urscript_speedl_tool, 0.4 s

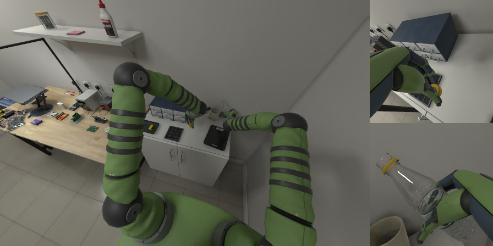R 350 724 751, -9 68 73, 83 -35 43, 54, tips 15 -3 146, 22 65 143, 7 68 144. L 46 671 586, 4 100 -6, 51 -7 -86, 27, tips 15 -22 147, 24 -64 144, 6 -65 144. Camera 842, 0 74 67, 100 0 0

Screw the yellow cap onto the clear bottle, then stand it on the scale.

speedl(in_tool([0.028, -0.164, -0.078, -0.06, 0.40, 0.33]), a=5) # right
rq_move(169) # right
set_thumb([0.000, 0.000, 0.000]) # right
set_index([0.000, 0.000, 0.000]) # right
set_middle([0.000, 0.000, 0.000]) # right
speedl(in_tool([0.041, 0.067, -0.141, -0.01, 0.05, -1.02]), a=5) # left
rq_move(229) # left
set_thumb([0.003, -0.001, 0.000]) # left
set_index([0.000, 0.002, -0.003]) # left
set_middle([0.000, 0.000, 0.000]) # left
